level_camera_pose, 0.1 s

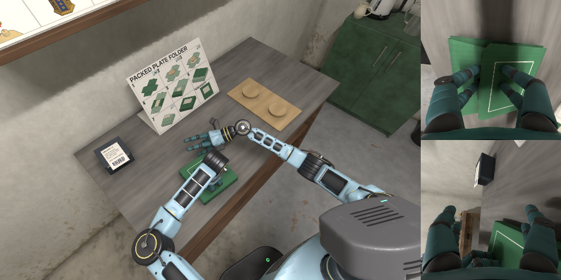R -74 829 524, -92 34 -20, 26 90 36, 112, tips 18 -67 131, 19 66 131, -19 65 131, -19 -66 131. L -21 870 395, -15 98 16, -68 -22 70, 36, tips 19 26 131, 19 -26 131, -19 -31 131, -19 26 131. Base. Camera 1745, 0 83 56, 100 0 0
R482707381408534480526590536112t500500500i500500500m500500500r500500500 L495718349485598516432478570036t500500500i500500500m500500500r500500500 B500500500

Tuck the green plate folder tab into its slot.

R482708381408535480526590535112t500501500i500501500m500507497 L495718349484597516432478569037m500507500r500501500
